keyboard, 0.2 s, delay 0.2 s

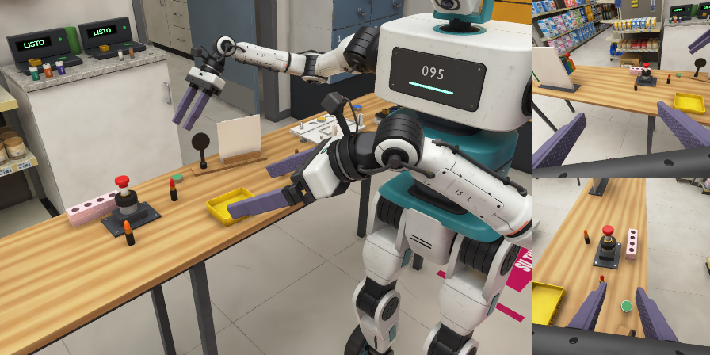R -271 526 1225, -51 74 -44, -65 0 76, 52. L -32 401 641, -77 50 39, 45 0 89, 128. Base. Camera 1531, -2 51 86, 100 4 0

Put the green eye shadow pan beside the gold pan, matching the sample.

B 3 0 0.0
